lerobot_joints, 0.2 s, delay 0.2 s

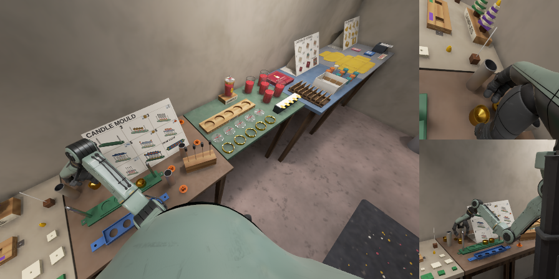R joints -43 31 92 19 -92 -28, 486 498 83, 0 -1 -100, 22 97 -1, 53, tips 19 20 149, 31 92 150, 8 92 150, -13 48 79. Torso joints 575. Base. Camera 105 -13 749, 62 -11 -78, -17 -99 0
{"j1.pos": -43.4, "j2.pos": 30.9, "j3.pos": 92.2, "j4.pos": 19.2, "j5.pos": -91.6, "j6.pos": -27.6, "grip.pos": 46, "thumb_x.pos": 18.9, "thumb_y.pos": 19.9, "thumb_z.pos": 148.6, "index_x.pos": 31.0, "index_y.pos": 91.6, "index_z.pos": 149.7, "middle_x.pos": 8.4, "middle_y.pos": 91.9, "middle_z.pos": 149.6, "ring_x.pos": -13.4, "ring_y.pos": 48.3, "ring_z.pos": 79.3, "t1.pos": 574.5, "forward.pos": 0.0, "left.pos": 0.0, "turn_left.pos": 0.0}

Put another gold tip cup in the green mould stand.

{"j1.pos": -42.6, "j2.pos": 32.3, "j3.pos": 86.3, "j4.pos": 21.4, "j5.pos": -88.0, "j6.pos": -32.5, "grip.pos": 46, "thumb_x.pos": 19.0, "thumb_y.pos": 20.0, "thumb_z.pos": 148.7, "index_x.pos": 31.0, "index_y.pos": 91.7, "index_z.pos": 149.7, "middle_x.pos": 8.3, "middle_y.pos": 91.6, "middle_z.pos": 149.6, "ring_x.pos": -13.4, "ring_y.pos": 48.1, "ring_z.pos": 79.4, "t1.pos": 574.5, "forward.pos": 0.3, "left.pos": 0.0, "turn_left.pos": 0.0}
